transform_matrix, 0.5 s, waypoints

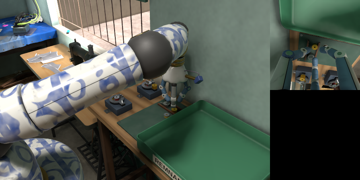R 643 49 58, -1 0 -100, -93 38 1, 30, tips 0 -23 146, 20 11 146, -20 12 147. Base. Camera 47 -451 588, 54 65 -53, 75 -66 -5
matrix: -0.375 -0.927 -0.010 0.643 -0.927 0.375 -0.002 0.049 0.005 0.009 -1.000 0.058; gripper: 0.030; thumb: 0.000 -0.023 0.146; index: 0.020 0.011 0.146; middle: -0.020 0.012 0.147
base: 0.000 0.000 0.000

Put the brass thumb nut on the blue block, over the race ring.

matrix: -0.354 -0.935 -0.002 0.644 -0.935 0.354 -0.007 0.046 0.007 -0.001 -1.000 0.029; gripper: 0.031; index: 0.020 0.012 0.146; middle: -0.021 0.012 0.146
